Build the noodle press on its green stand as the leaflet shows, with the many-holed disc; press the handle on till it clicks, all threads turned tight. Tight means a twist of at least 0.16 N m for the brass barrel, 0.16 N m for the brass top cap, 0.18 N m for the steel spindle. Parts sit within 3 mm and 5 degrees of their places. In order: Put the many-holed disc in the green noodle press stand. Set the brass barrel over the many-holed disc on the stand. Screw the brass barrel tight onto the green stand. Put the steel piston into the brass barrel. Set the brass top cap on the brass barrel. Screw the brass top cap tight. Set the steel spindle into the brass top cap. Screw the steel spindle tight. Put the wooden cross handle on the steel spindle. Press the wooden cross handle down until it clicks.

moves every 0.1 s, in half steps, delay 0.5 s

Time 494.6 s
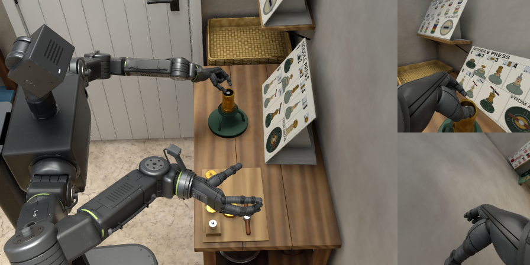C550 R516712393594504535535498406081t513490603i518589604m503590605r489590602l476588586e419696346 L513815575562569463444506418015t513480604i513441606m506463558r492465551l482466546e397782576

L499506394522544501500r500500501
L499510394523544499500
L499516394520546499500r500501501
L499524394520546499500e540502492
L500530397522546501500
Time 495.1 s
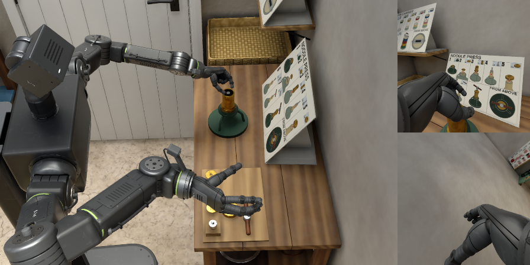C550 R516712393594504535535498406081t513490603i518589604m503590605r489590602l476588586e419696346 L512812562548576456420518442015t513480604i513441606m506464562r492466554l482467549e399773581

L500534397523544499500
L500534397522546501500
L499534398522546501500
L499534398522546501500
L499536398522544501500
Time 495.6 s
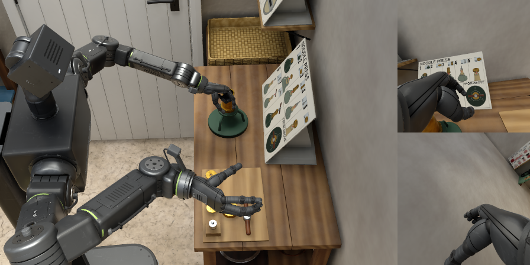C550 R516712393594504535535498406081t513490603i518589604m503590605r489590602l476588586e419696346 L512816540534583456407525474015t513480604i513441606m506464562r492466555l482467550e406774579

L499534398523544499500
L499534398523544499500
L499534398523544499500
L497536397522544501500
L499536398522544501500
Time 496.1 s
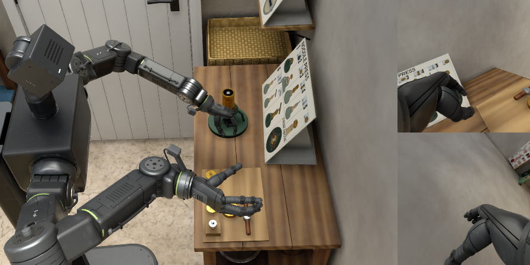C550 R516712393594504535535498406081t513490603i518589604m503590605r489590602l476588586e419696346 L512824518520590461404526510015t513480604i513441606m506464562r492466555l482467550e417777574

L499538398522544501500
L497538400522544501500
L497538400522544501500
L496538402523544499500e568502425
L496540412523544499500
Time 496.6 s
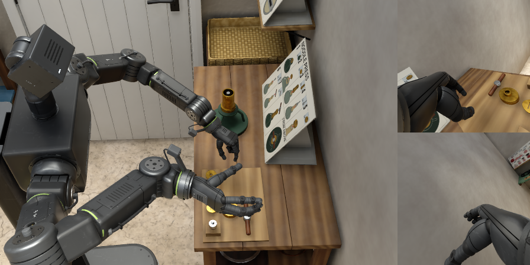C550 R516712393594504535535498406081t513490603i518589604m503590605r489590602l476588586e419696346 L512833497509596472413521544015t513480604i513441606m506464562r492466555l482467550e430781565

L499540426523544499500
L497538449520542499500
L499534470518538498500
L496528488514528500500
L498518496510520500500
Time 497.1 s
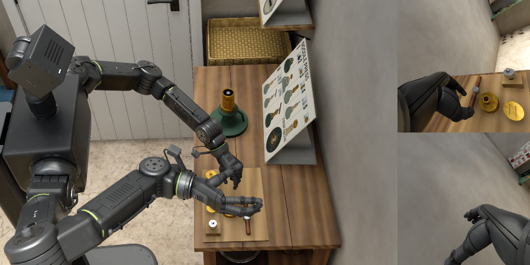C550 R516712392594504535535498406081t513490603i518589604m503590605r489590602l476588586e419696346 L512842476502599486432511573015t513480604i513441606m506464562r492466555l482467550e444782550

hold
L497502500503504500500
hold
hold
hold
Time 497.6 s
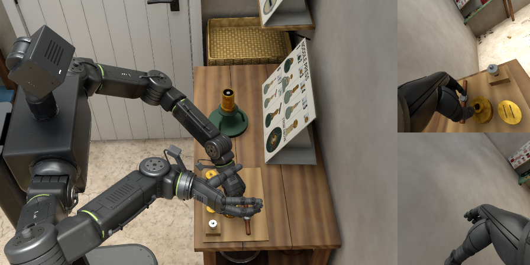C550 R516712392594504535535498406081t513490603i518589604m503590605r489590602l476588586e419696346 L512849470500600499454501589015t513480604i513441606m506464562r492466555l482467550e450782539

hold
hold
hold
hold
L498500503
L498500506
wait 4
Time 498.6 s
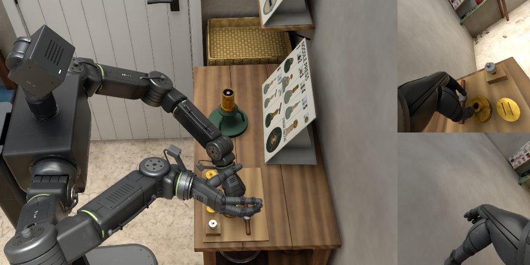C550 R516712392594504535535498406081t513490603i518589604m503590605r489590602l476588586e419696346 L512849470500600500455500589015t513480604i513441606m506464562r492466555l482467550e451782539

Li500499500
Lt500507501i501491501m499499510
L497498500t500518502i501483501m498491527
Lt500526500i504477500m498465540
Lt500524498i506480498m499454533
Li506486497m501456516
Lm502474502
hold
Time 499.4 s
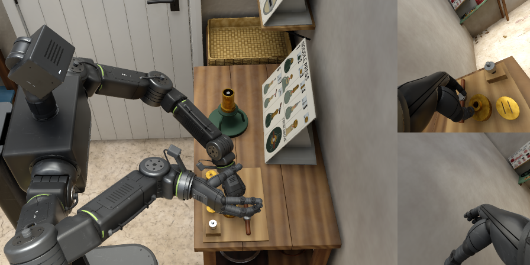C550 R516712392594504535535498406081t513490603i518589604m503590605r489590602l476588586e419696346 L512850470500600500455500589021t513483605i513436607m505464568r492466555l482467550e451782539

hold
Lm500499500
L497502500t500492501i500505500m500506500
L497508500
L497516500t500493501i500504500m500506500
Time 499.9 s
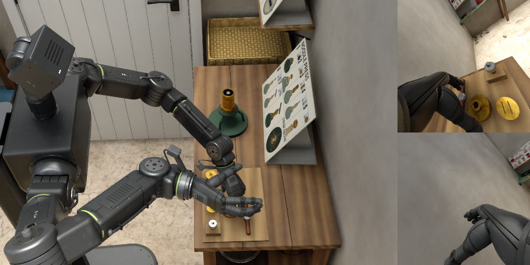C550 R516712392594504535535498406081t513490603i518589604m503590605r489590602l476588586e419696346 L512849470500600500455500589081t513510603i520412605m505413605r492466555l482467550e451782539

L499528502i500500499m500504500
L499536502i501498498
L499540502
L497538500t500495501i500495499m500502501
L497536500t500499500i500498499m500501500
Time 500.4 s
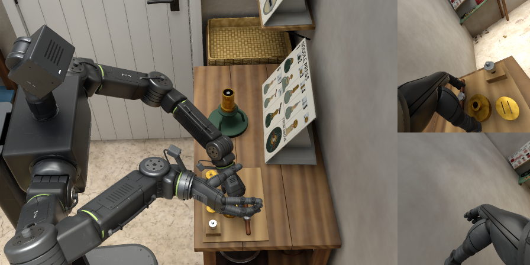C550 R516712392594504535535498406081t513490603i518589604m503590605r489590602l476588586e419696346 L512851470500600500455500589072t513503604i519420607m505416605r492466555l482467550e450783538

L497530500t500501500i500502500
L496524502i500502500
L497514500t500496500i500499499m500505500
L499508502t500496500i500496498
Lt500496500i500496498m500505500
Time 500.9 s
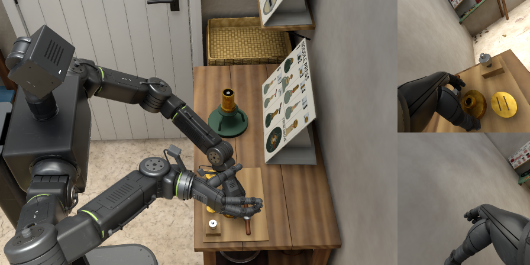C550 R516712392594504535535498406081t513490603i518589604m503590605r489590602l476588586e419696346 L512859470500600500455500589070t513500605i520415606m505420605r492466555l482467550e449786534

Lt500496500i500496498m500505500
Lt500496500i501496498m500505500
Li501494498m500505500
Lt500499500i501492498m500505500
Li500493498m500501500
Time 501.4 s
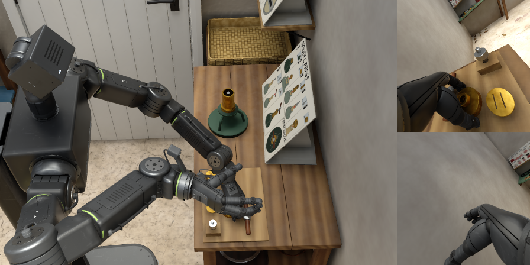C550 R516712392594504535535498406081t513490603i518589604m503590605r489590602l476588586e419696346 L512863470500600500455500589062t513498605i519421607m505425605r492466555l482467550e449788532

Lt500493500i500498500m500503500r500500499l500500499
Lt500487499i499504501m500505499r500500497l500500498
Lt501484499i500507502m500507499l501500498
Ll501500498
L497498500i500503500m500511498r500500498l501500498
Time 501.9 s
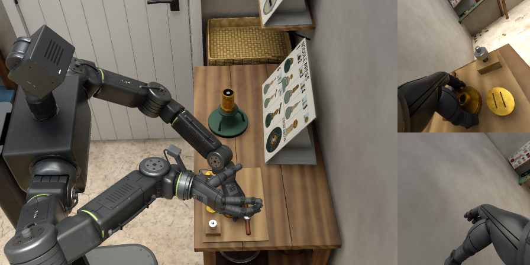C550 R516712392594504535535498406081t513490603i518589604m503590605r489590602l476588586e419696346 L512863470500600500455500589061t513496605i520415606m505429605r492466555l482467550e449788532

Lt500488499i500502500r500500498l500500498
Lt499488499r500500498l500500498
Lt499490499m500510499
Lt500496500m500504500l501500500
Lt500501500m500499500r500500501l500500501
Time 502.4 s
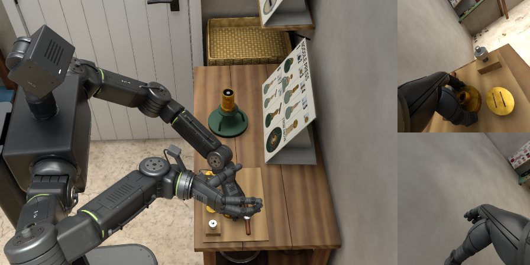C550 R516712392594504535535498406081t513490603i518589604m503590605r489590602l476588586e419696346 L512863470500600500455500589054t514491605i520422607m505428605r492466552l483467547e449788532

Lt500501500i500498500m500499500
Lt500502500i500497500m500498500
Lt500502500i500497500m500498500
Lt500504500m500496500
Lt500505500i500498500m500495500r500500501l500500501
Lt500507500i500495499m500495500r500500502
Lt499505500r500500503l500500501
Lm501498500l500500501
L497494500i500500499l500500501
L497490500r499500501l500500502
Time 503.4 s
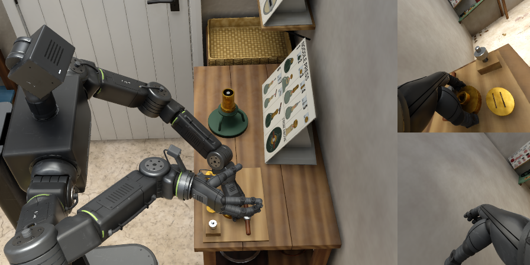C550 R516712392594504535535498406081t513490603i518589604m503590605r489590602l476588586e419696346 L512863470500600500455500589063t514497605i520420607m505423605r492467552l482467547e449788532

L499480502i500499499
L499470502i500501499
L499458502i500500499
L496452502i501499499e510476524
L496452502i501497498
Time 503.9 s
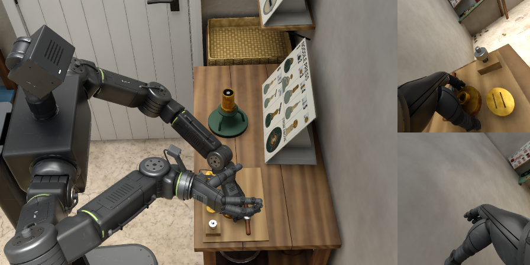C550 R516712392594504535535498406081t513490603i518589604m503590605r489590602l476588586e419696346 L512862470500600500455500589070t513502605i519419607m505419605r492467555l482467549e449788532

L497456500i501496498
L497468500i500496498
L497476500i500497498
Li500497498
Li500497498
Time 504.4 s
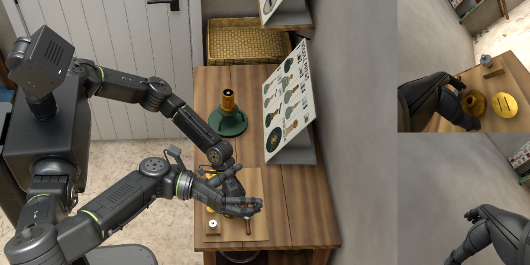C550 R516712392594504535535498406081t513490603i518589604m503590605r489590602l476588586e419696346 L512854470500600500455500589068t513502605i520423608m506419605r491467555l482467550e450784537

Li500496498
Li500496498
Li501496498
Li501496498
Li501497498
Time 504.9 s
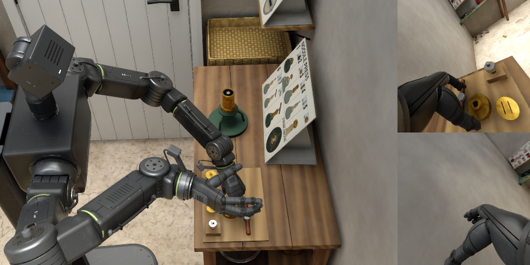C550 R516712392594504535535498406081t513490603i518589604m503590605r489590602l476588586e419696346 L512850470500600500455500589068t513502605i519423608m506419605r491467555l482467550e451782539

Li500497498
Li500497498
Li500496498
Li500496498
Li500496498
L499504502i500496498
L498510499i501496498
L498522499i501497498
L497530498i501497498
L498536499i500497498
L498538499i500496498
L499538502i500496498
L497536500i500496498
L498528503i500496498
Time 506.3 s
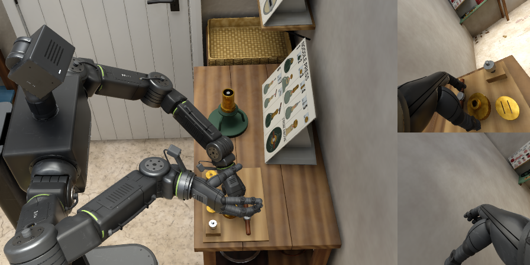C550 R516712392594504535535498406081t513490603i518589604m503590605r489590602l476588586e419696346 L512853470500600500455500589068t513502605i520423608m506419605r491467555l482467550e450784537

L497520500t500499500i500492498m500502500
Lt500496500i501495498m500505500
L499504502i501496498
Lt500496500i500498499m500505500
Lt500496500m500505500
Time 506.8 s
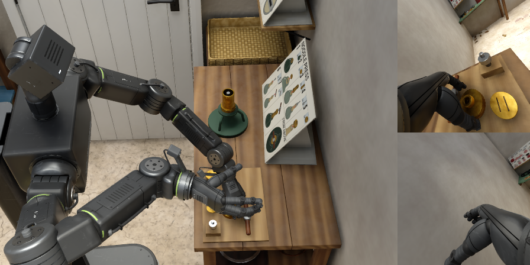C550 R516712392594504535535498406081t513490603i518589604m503590605r489590602l476588586e419696346 L512861470500600500455500589068t513502605i519423607m506419605r491467555l482467550e449787533

Lt500496500i500497498m500505500
Lt500496500i500492498m500505500
Lt500496500m500505500
Lt500499500i500494499m500501500
Lt500493500i500501500m500503499r500499499
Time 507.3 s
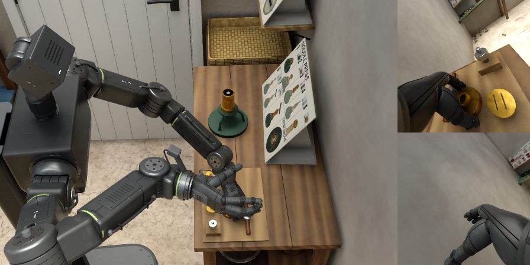C550 R516712392594504535535498406081t513490603i518589604m503590605r489590602l476588586e419696346 L512863469500600500455500589062t513497605i520421607m505425605r491467555l482467550e449788532

Lt500487500i500506502m500506499r500500497l501500498
Lt501485499i500506502m500508499
L497498500t501485499i500506502m500509499r500500498
Lm500510498r500500498l501500498
Lt500488499m500511498r500500498
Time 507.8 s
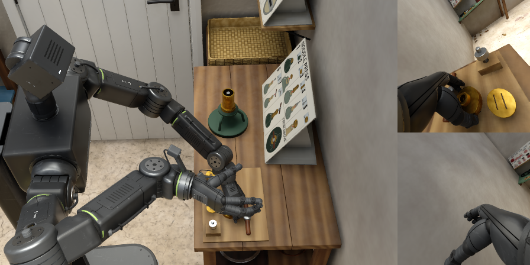C550 R516712392594504535535498406081t513490603i518589604m503590605r489590602l476588586e419696346 L512863470500600500455500589061t513495605i519414605m505429606r491467555l482467550e449788532

Lr500500498l500500498
Lt500493500m500506499r500500499l500500499
Lt500499500m500501500r500500501l500500501
Lt500501500i500499500m500499500
Lt500501500i500498500m500498500
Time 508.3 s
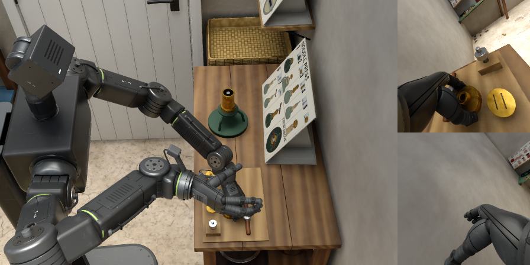C550 R516712392594504535535498406081t513490603i518589604m503590605r489590602l476588586e419696346 L512863470500600500455500589054t513492605i519422607m505428606r492467551l483467546e449788532

Lt500502500m500498500
Lt500502500i500499500m500497500
Lt500503500m500497500
Lt500505500i500496499m500496500r500500501l500500501
Lt500506500i500495499m500495500r500500502
Li500495499l500500501
L497496500t499503500l500500501
L497492500i500499499r500500501l500500501
L498484503i501500499r500500501l500500501
L498474503i501499499l501500501
L498464503i500501499r500499501
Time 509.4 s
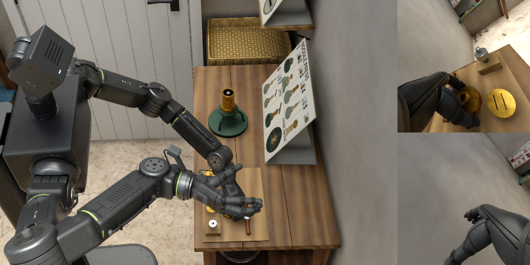C550 R516712392594504535535498406081t513490603i518589604m503590605r489590602l476588586e419696346 L512863469500600500455500589068t513500605i519418607m505421606r492467553l482467548e449788532

L497456500i500500499l500500501
L497454500i500499499l500500501
L497454500i500497498
L497462500i500497498e510480514
L497472500i500497498
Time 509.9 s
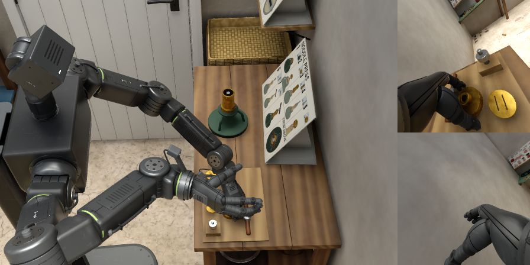C550 R516712392594504535535498406081t513490603i518589604m503590605r489590602l476588586e419696346 L512860470500600500455500589070t512502605i520420607m505419606r492467555l482467549e449786534

L497482500i501497498
Li501496498
Li501496498
Li500496498
Li500496498
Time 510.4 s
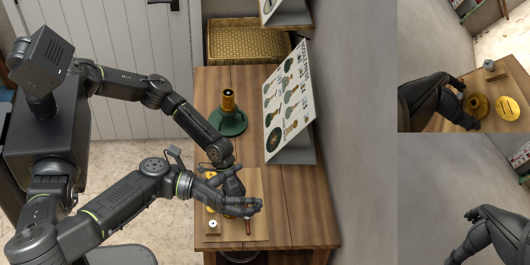C550 R516712392594504535535498406081t513490603i518589604m503590605r489590602l476588586e419696346 L512851470500600500455500589068t512502605i519423608m505419606r492466555l482467550e451783538

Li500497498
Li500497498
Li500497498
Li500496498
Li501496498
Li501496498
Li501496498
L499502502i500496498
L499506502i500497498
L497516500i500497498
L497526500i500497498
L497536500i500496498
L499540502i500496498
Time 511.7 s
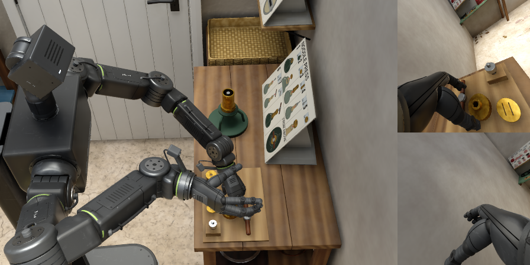C550 R516712392594504535535498406081t513490603i518589604m503590605r489590602l476588586e419696346 L512850469500600500455500589068t512502605i520423607m505419606r492466555l482467550e451782538

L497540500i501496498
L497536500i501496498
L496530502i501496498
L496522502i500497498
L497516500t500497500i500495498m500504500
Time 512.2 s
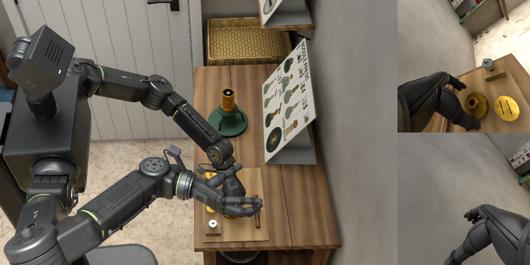C550 R516712392594504535535498406081t513490603i518589604m503590605r489590602l476588586e419696346 L512856469500600500455500589068t512502605i519423608m505419606r492466555l482467550e450785536

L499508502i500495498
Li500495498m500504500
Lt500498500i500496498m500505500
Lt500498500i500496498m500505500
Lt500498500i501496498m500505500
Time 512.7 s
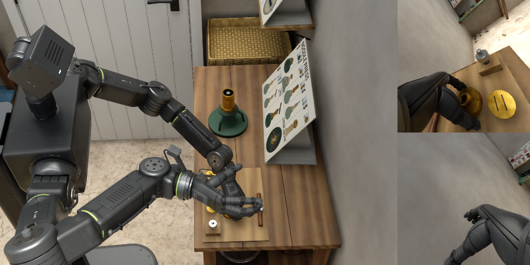C550 R516712392594504535535498406081t513490603i518589604m503590605r489590602l476588586e419696346 L512862469500600500455500589066t512500605i520422607m505421606r492466555l482467550e449788532

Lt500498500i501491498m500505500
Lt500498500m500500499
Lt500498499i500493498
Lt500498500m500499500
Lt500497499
